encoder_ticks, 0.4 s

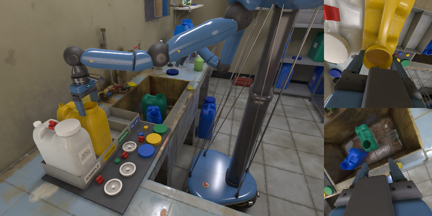R joints 12 1 127 5 -107 7, 471 -281 555, 36 1 -93, -27 -96 -11, 60. L joints 36 63 37 -1 -101 -36, 609 605 626, -2 0 -100, 1 -100 0, 76. Torso joints 826. Base. Camera 66 1099 1039, 32 -78 -53, -93 -37 -1
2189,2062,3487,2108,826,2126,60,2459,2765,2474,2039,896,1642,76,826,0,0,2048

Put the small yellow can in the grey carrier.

2190,2062,3488,2108,826,2125,60,2460,2758,2447,2041,932,1641,66,827,0,0,2048
